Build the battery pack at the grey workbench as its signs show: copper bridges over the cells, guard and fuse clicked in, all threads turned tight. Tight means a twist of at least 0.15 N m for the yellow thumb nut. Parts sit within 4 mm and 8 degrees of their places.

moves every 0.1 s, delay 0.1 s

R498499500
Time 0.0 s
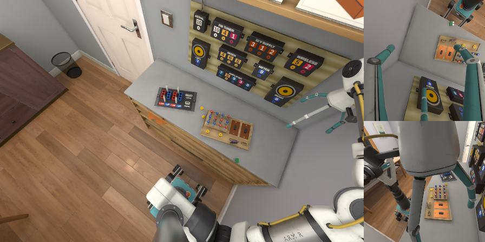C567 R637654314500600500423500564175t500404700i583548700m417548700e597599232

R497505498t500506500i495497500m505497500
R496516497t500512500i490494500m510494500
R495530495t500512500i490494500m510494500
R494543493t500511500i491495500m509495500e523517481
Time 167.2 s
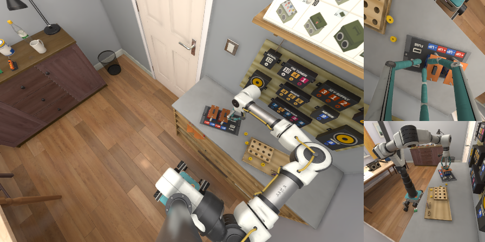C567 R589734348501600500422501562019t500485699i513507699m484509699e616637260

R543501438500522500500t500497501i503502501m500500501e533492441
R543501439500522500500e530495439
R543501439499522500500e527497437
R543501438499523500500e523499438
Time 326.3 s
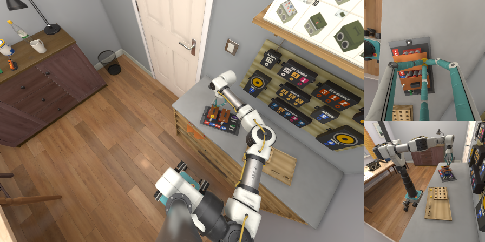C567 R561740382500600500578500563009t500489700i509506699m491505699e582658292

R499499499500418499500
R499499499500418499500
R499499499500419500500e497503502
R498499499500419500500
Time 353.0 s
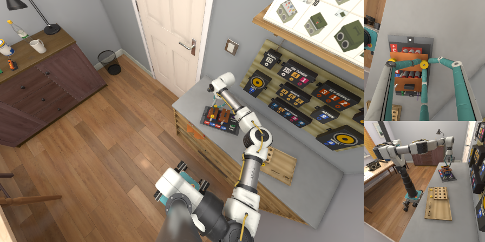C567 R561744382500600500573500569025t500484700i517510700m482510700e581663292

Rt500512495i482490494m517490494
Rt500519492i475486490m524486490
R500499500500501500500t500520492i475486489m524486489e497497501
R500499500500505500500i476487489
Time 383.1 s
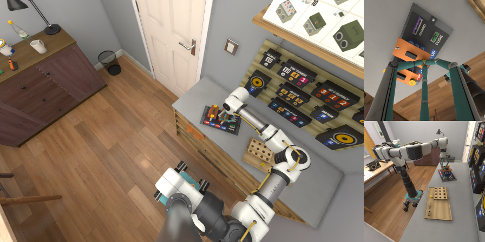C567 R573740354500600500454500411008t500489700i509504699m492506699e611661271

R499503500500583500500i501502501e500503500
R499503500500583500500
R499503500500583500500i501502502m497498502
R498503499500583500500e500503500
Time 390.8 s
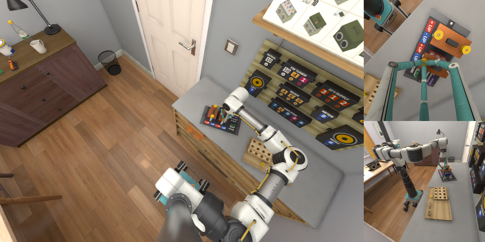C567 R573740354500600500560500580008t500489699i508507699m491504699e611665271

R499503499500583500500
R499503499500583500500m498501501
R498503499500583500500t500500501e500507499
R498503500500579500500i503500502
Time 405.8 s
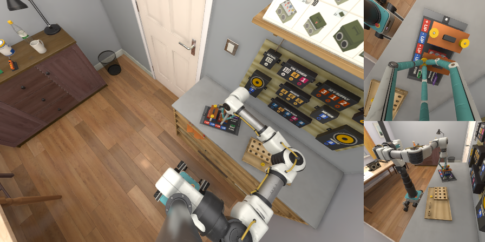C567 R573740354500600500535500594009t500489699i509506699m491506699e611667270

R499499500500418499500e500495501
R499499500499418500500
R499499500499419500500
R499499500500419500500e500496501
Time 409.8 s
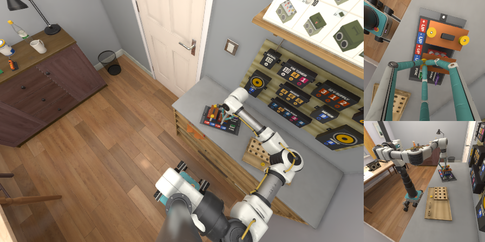C567 R573741354501600501577499564008t500489699i508505699m492506699e611670270

R499503499500583501500
R499503499500583500500
R499503499500579500500
R498503499499558500500i502503502
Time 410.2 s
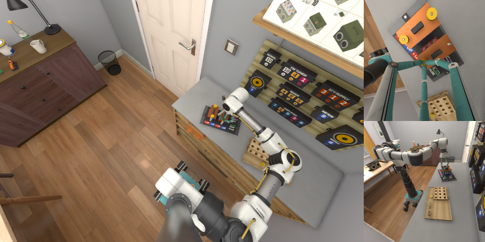C567 R573741354500600501598500481009t500489700i509506699m491507699e610673270

R498503499500534500500m496497502
R498502499500516500500i500498500m495497502
Ri499497499
Rt500502500
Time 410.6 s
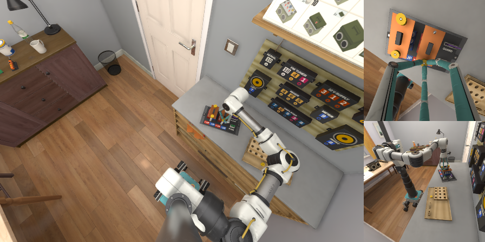C567 R573741354500600500584500445010t500488700i511507701m491505699e610674270

Rt500503499i498498499
Ri499498499
Ri498498499
R498499500m497500502
R498496500500497500500t500500499i501499499m494502502
R498496500500478500500t500493499i506503499m488506502e501492501
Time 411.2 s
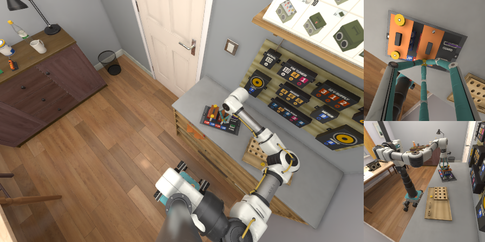C567 R573741354500600500583500444010t500489700i510506700m490504699e610674270

R498496500500457500500t500489500i509505499m486508501
R499497499500440500500i507505500m494505499
R499498499500431500500m502502499
R499499500500428500500m504500499
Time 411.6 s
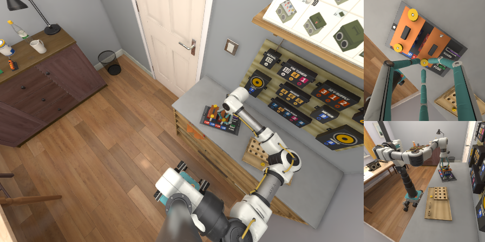C567 R573740354500600500597500476031t500479699i518510699m477511701e610672270

R499499500500426500500e501492501
R499499500500426500500
R499499500500426500500m501500500
R498499499500426500500
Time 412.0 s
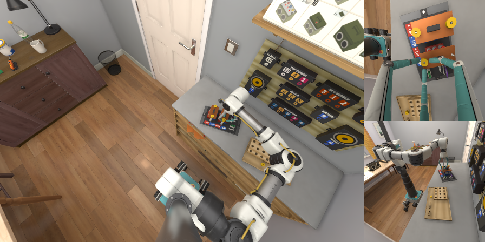C567 R573740354500600500585500552030t500479699i518511699m481511700e611670270

R498499500500426500500e500494501
R498499500500426499500
R499499500500430499500
R499503500500448500500
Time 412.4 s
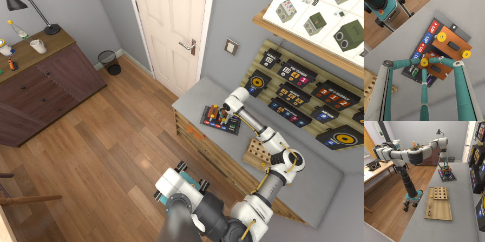C567 R573740354500600500512500599030t500479699i518511699m482511700e611667270

R499508499
R499510499
R499509500t500502501i499499501m503498500
R499506500t500504501i497498501m505497500
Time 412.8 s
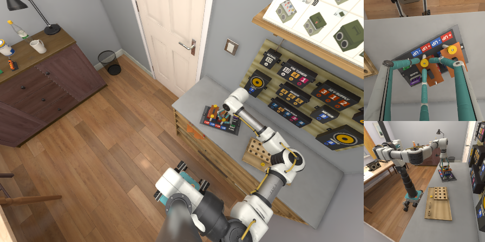C567 R573742354500600500478500598030t500479699i518511699m482511700e611668270

Rt500505500i496498500
R498501500500500499500t500507500i495497500m505497500
Rt500502500i495497500m501500500
R498499500t500502499i498499499m502498499
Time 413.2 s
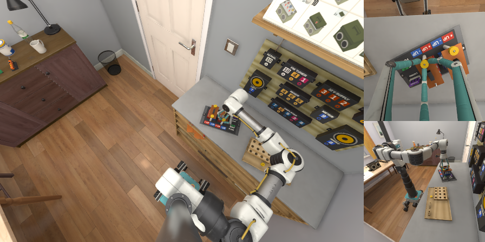C567 R573744354500600500477500597020t500484700i515509700m486508700e611669270

Rt500510496i489494495m512493495
Rt500517494i482490492m520489492
R499499500500501500500
R498499500500508500500
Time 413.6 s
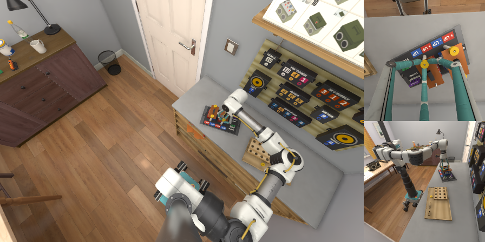C567 R573744354500600500477500597018t500485699i514508699m487507699e610669270

R498500500500517500500i482490493
R498500500500525500500e500502499
R498500500500530500500
R498500500500533500500t500514495i481492493m517487492
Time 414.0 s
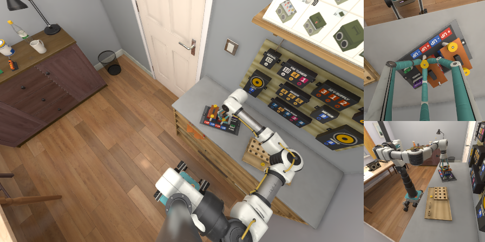C567 R573744354500600500495500600017t500485699i515506699m488509699e610670270

R498500500500534500500t500515495i478493492m517485492
R498500500500534500500t500517494i475493491m519483491e500502500
R498499500500534500500t500519493i472492489m521481489
R498499500500534500500t500520492i471492488m522480488
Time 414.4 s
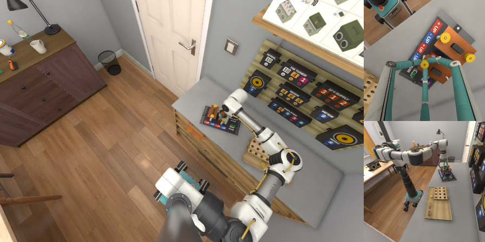C567 R573744354500600500531500595017t500486699i515505699m489510699e610671270

R498499500500534500500i470493488m522479488
R499499501500534500500t500519493m521478488
R499499501500533500500i470495488
R499499501500525500500i469496488m520476488
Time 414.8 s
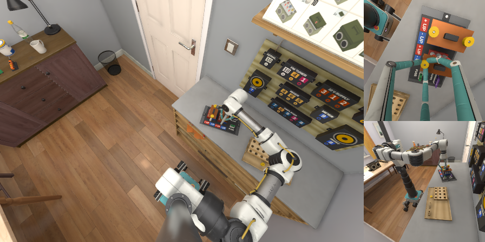C567 R573744354500600500563500578017t500486698i515504699m490510699e610671270

hold
Ri468498488m519475488
hold
Ri467499488m519474488
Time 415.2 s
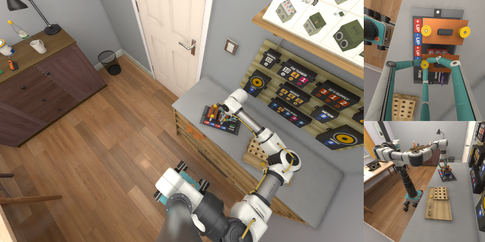C567 R573744354500600500575500566017t500486698i515504699m490510699e610672270

hold
Rt500514495i478493492m514480492
Rt500505499i491500498m505493498
Rt500499500i500501500m499500500
Rt500499500i501502500m499501500
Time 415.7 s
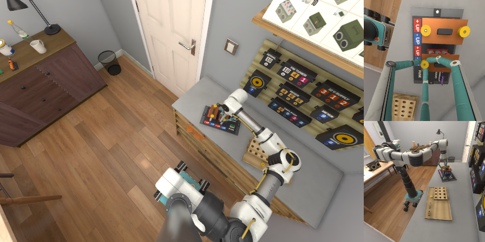C567 R573744354500600500575500566019t500485699i517504699m489511699e610672270

Rt500499500i501502500m498501500
Rt500499500i502502500m498500500
Rt500495500i504504500m494502500
Rt500493500i503504500m493501500
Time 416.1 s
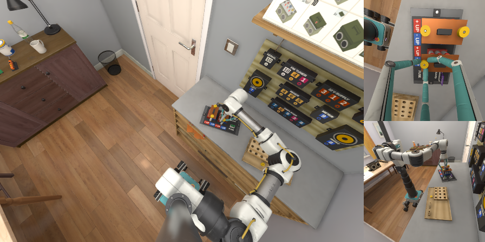C567 R573744354500600500575500566026t500482699i519507699m486512699e610672270

Rt500495500i502504500m495500500
Ri500503500m497499500
R499499499500499499500
R498498500500494499500
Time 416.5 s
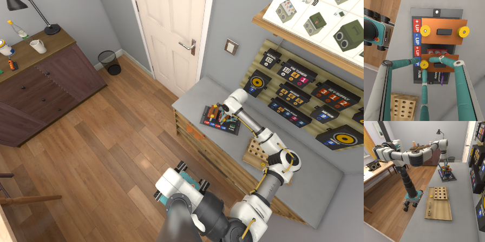C567 R573744354500600500575500566034t500477699i520511699m480512699e610672270

R498497500500487500500
R498497500500472500500e501494500
R499497500500458500500
R499498500500447500500
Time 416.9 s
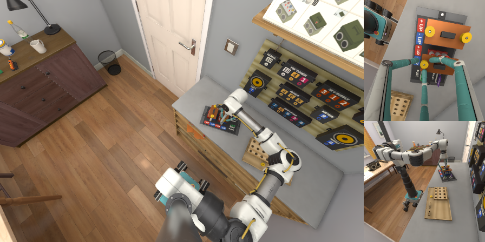C567 R573744354500600500557500582034t500477699i520511699m480512699e610671270

R499499500500443500500t500502500i498500500m502499500
R499500499500441500500i497499500m503498500e501495500
R499500499500443500500t500507498i490495497m510494497
R499500499500458500500t500503500i498498500m502498500
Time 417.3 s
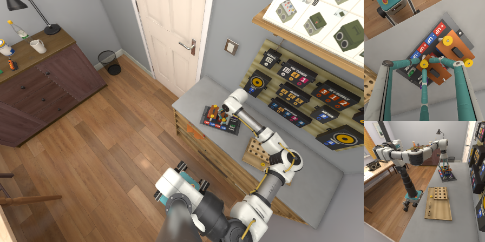C567 R573744354500600500506500600029t500479699i518510699m482511699e610670270

R498499500500475500500t500502501i498499501m502498501
Rt500501501i503501501m497502501
Rt500504501
R499499500t500504500
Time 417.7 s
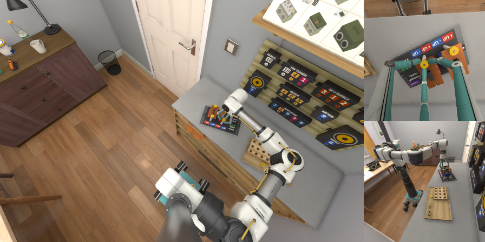C567 R573744354500600500477500597024t500482699i516510699m484509699e611669270

Rt500503499i495497499m505497499
Rt500510495i485491495m515491495
Rt500518493i477486491m523487491
Rt500513495i484491494m516491494
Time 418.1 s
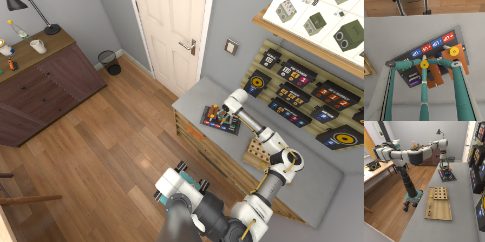C567 R573744354500600500476500597017t500485698i513507698m487507698e611669270

R499499500500501500500t500513496m516491494
R499499500500505500500t500515494i482490492m519489492
R499500500500509500500t500517494i479489491m522488491
R499500500500513499500t500518493i478488490m523487490
R499500500500515499500m522486490
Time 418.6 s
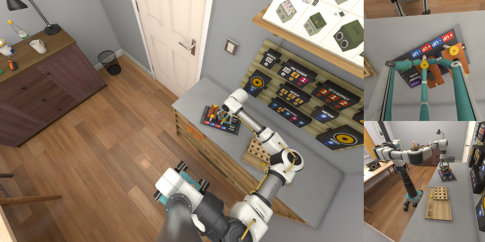C567 R573744354500600500482500598017t500485698i514507698m487508698e611669270

R498499500500517500500i476490490
R498499500500517500500
R498499500500518500500t500517494i475492490m520484490
R498499500500517500500
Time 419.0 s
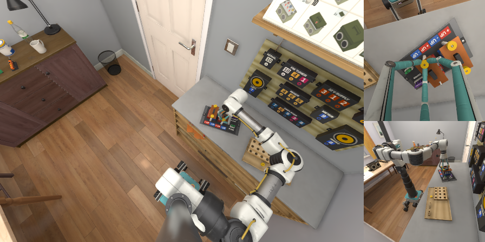C567 R573744354500600500497500600017t500486698i515505698m489509698e610670270

R498499500500517500500i473494490m518481490
R498499500500517500500e500499500
R498499500500518500500i472497490m517479491
R498499500500518500500
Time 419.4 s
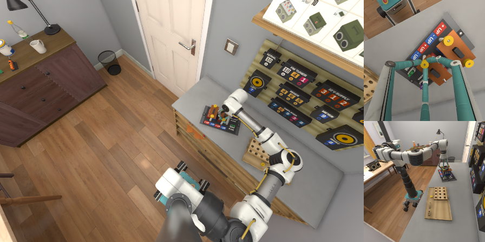C567 R573744354500600500518500598017t500486698i516503698m490510698e610670270

R498499501500518500500i470500490m515477491
R498499501500518500500m514476490
R498499501500518500500i468502489m513475490
R498499500500518500500
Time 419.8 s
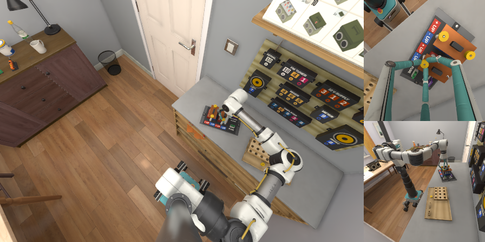C567 R573744354500600500534500594017t500485698i516503698m491510698e610670270

R498499500500518500500m512474490
R498499500500518500500
Rt501517494i468501489m511473490
R498499501500508500500
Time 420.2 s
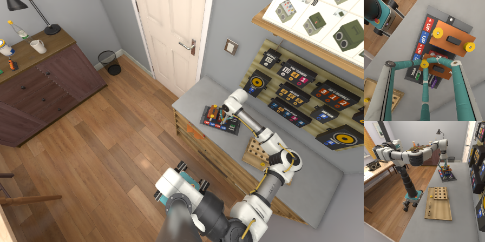C567 R573744354500600500552500585017t500485698i516505698m491510698e610671270

Rt501517494i468502489m511472490
hold
hold
Rt501513496i479495492m513485493
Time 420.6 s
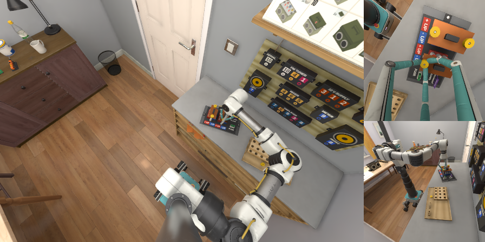C567 R573744354500600500556500583017t500485698i515505698m490510698e610672270

R498499500t500504499i492500498m503493498
Rt500499500i500501500m499500500
Rt500499500i500502500m498500500
Rt500498500i500502500m498500500
Rt500498500i501502500m498500500
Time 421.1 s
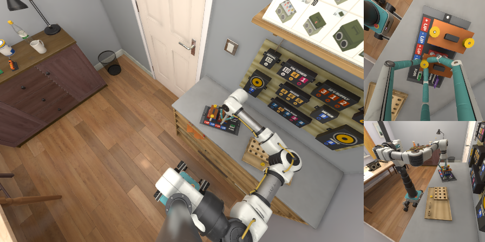C567 R573744354500600500556500583021t500483698i517506698m489512698e610672270

Rt500497500i503502500m497500500
Ri502501500m496500500
Rt500499500m498500500
Rt500499500i501502500m497500500
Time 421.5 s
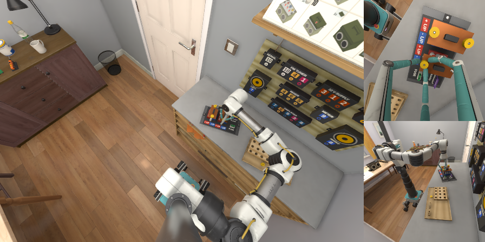C567 R573744354500600500556500583027t500480698i519508698m485512698e610672270

R499499500500499499500t500498501i501503501m496500501
R498498500500494499500t500498501i501503501m496500501
R498496500500488499500t500498501m497500501
R498496500500477500500i500501500
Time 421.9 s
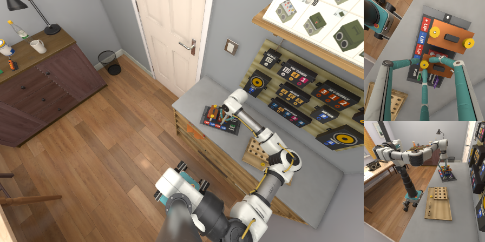C567 R573744354500600500554500584032t500478699i520511699m481512699e610671270

R499497500500467500500i500501500e501494500
R499499500500460500500
R499500499500457500500t500503500i498499500m501499500
R498501499500456500500t500504499i496498499m503498499
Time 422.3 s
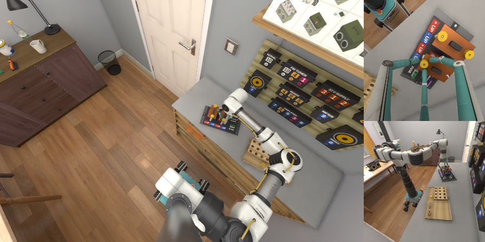C567 R573743354500600500522500598033t500477700i520511699m481512699e610670270

R499500499500458500500t500509497i489494497m510494497
R499500500500469500500t500504500i497499500m502498500
R499499500t500498501i498499501m501499501
Rt500503499i495496498m506498499
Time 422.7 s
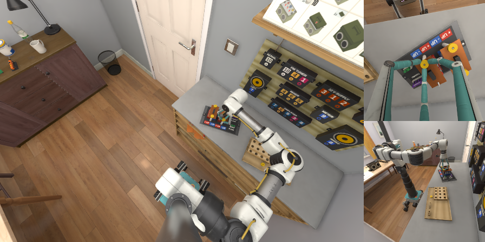C567 R573744354500600500481500598022t500483699i515509699m485508698e611670270

Rt500512495i485490493m516492494
Rt500519493i477486490m523487490
Rt500517494
R498499500500504500500t500516495m522489491
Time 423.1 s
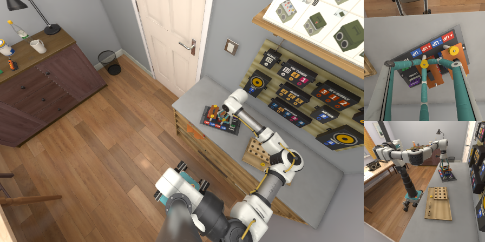C567 R573744354500600500477500597017t500485697i513508698m487506698e611670270

R498500500500509500500t500515495i478486490
R498500500500513500500m522490491
R498500500500516500500m521490491e500499500
R498500500500517500500
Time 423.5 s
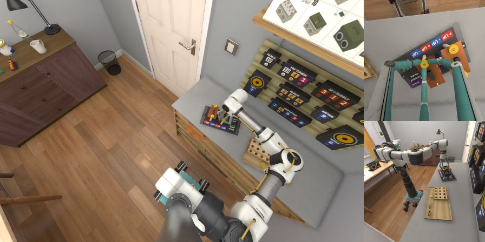C567 R573744354500600500484500599017t500485698i513507698m488507698e610670270

R498499500500517500500i476488490m520488491
R498499500500517500500
R497499500500518500500i475491491m518487492
R497499500500518500500
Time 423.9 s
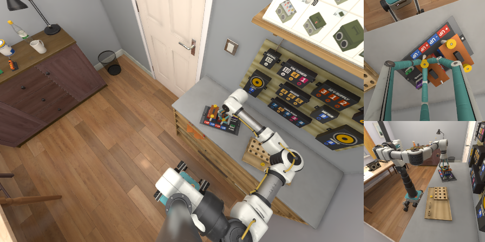C567 R573744354500600500504500600017t500485698i515506698m490509697e610670270

R497499500500518500500i473493490m516485492
R497500500500518500500
R498500500500518500500i472494490m515483492
R498500500500518500500
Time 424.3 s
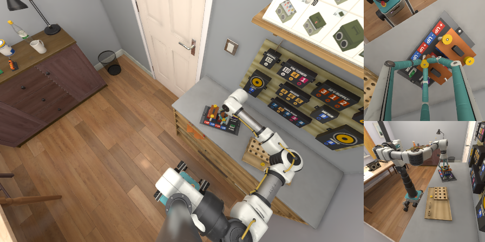C567 R573744354500600500523500597017t500485697i515504698m490510698e610670270

R498499500500518500500i471496490m514481492
R498499501500518499500i470498490m514480492
R498499501500518499500i470499490m513478492
R498499500500518500500t501515495i470501490m513477491
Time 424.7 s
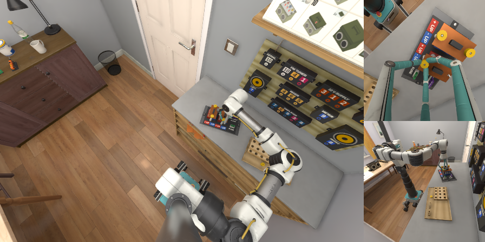C567 R573744354500600500539500592017t500485697i515503698m491511698e610671270

R498499500500517500500e500499500
R499499500500513500500t501515495i469504490m512475491
Rt501514495i469505489m511473491
hold
